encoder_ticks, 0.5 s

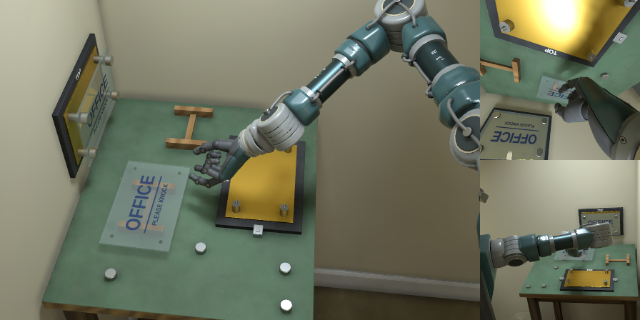R joints 32 93 -58 117 29 -45 -81, 492 -489 988, 82 -56 -14, 2 27 -96, 2, tips 17 49 121, 21 93 126, 5 40 64, -12 94 121, -20 37 55. Torso joints 749. Base. Camera 597 399 1919, -15 -67 -73, -98 21 1
2414,3103,1390,3374,2375,1533,1126,2,17,49,121,21,93,126,5,40,64,-12,94,121,-20,37,55,749,0,0,2048

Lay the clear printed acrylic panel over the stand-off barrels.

2449,2953,1432,3276,2549,1369,776,2,17,49,121,21,93,126,5,40,64,-12,94,121,-20,37,55,749,0,0,2048
